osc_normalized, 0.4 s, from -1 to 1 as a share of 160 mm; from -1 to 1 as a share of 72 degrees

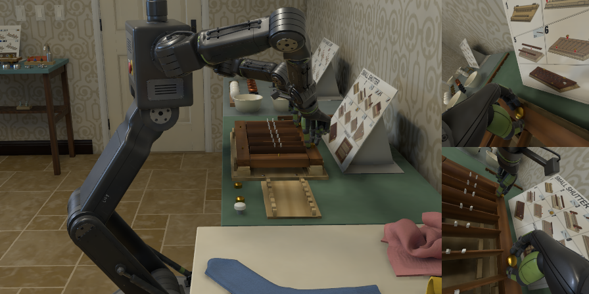R 482 -139 70, 2 1 -100, 76 65 2, 26, tips 14 26 124, 24 67 126, 6 68 125, -10 40 66, -22 39 59. L 544 111 70, 1 1 -100, -76 -65 -2, 27, tips 15 -26 124, 24 -68 125, 6 -67 125, -10 -40 66, -22 -39 60. Base. Camera -208 -1700 588, 23 93 -30, 97 -25 -2

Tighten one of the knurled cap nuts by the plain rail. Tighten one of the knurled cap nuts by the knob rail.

[-0.001, -0.003, -0.001, 0.000, 0.000, 0.000, 0.68, 0.006, 0.032, 0.002, 0.000, -0.047, 0.000, 0.000, -0.021, 0.006, 0.000, 0.000, 0.000, 0.000, 0.000, 0.000, 0.001, -0.001, 0.002, 0.000, 0.000, 0.000, 0.63, 0.003, -0.029, 0.000, 0.000, 0.019, 0.000, 0.000, 0.024, 0.000, 0.000, 0.000, 0.000, 0.000, 0.000, 0.000, 0.000, 0.000, 0.000]
